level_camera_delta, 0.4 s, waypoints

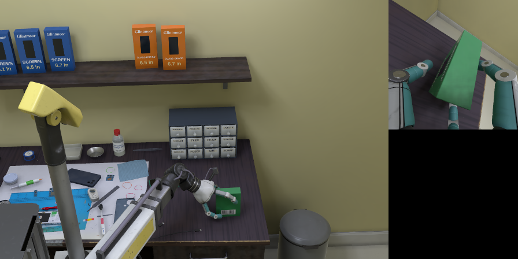R 95 1345 1480, 76 64 3, 4 0 -100, 88, tips 0 -53 147, 44 26 146, -45 26 147. Camera 1407, -1 56 83, 100 2 0

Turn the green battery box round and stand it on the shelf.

R503498501500501500488t500507500i493496500m506496500
